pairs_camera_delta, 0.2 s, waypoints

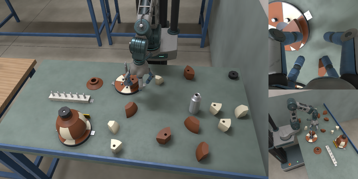R 28 -41 1155, 2 62 79, 10 78 -61, 71, tips 0 -45 157, 45 0 157, 0 45 157, -45 0 157. Base. Camera 1785, -9 -66 -74

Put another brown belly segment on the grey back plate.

position x=+22 y=+30 z=-46 rotation rx=-0.9 ry=+2.3 rz=+0.4 grip=+8 thumb thumb_x=+0 thumb_y=-4 thumb_z=+0 index index_x=+4 index_y=+0 index_z=+0 middle middle_x=+0 middle_y=+4 middle_z=+0 ring ring_x=-4 ring_y=+0 ring_z=+0 | base forward=+0 left=+0 turn_left=+0.0
